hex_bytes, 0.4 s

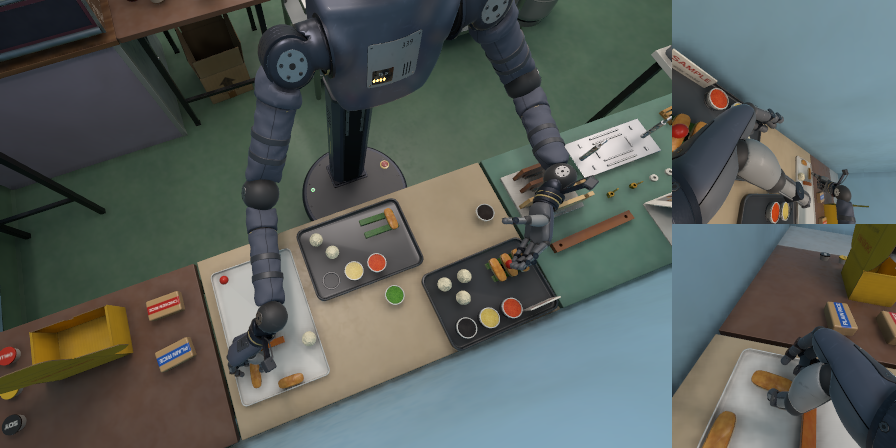R -237 995 -87, 11 87 -48, -98 0 -22, 23, tips 15 20 124, 15 74 125, 6 44 74, -10 40 66, -21 39 60. L 422 819 214, -92 -9 -39, -33 -36 87, 96, tips 15 12 123, 21 -106 124, 4 -106 125, -13 -107 122, -28 -104 102. Base. Camera 1041, -1 95 31, 100 1 0

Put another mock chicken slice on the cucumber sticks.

7BE7FC92F800800800C12800800800800800800800800800800800800800800800800800800800800800000800800800800800800800800800800800800800800800800800800
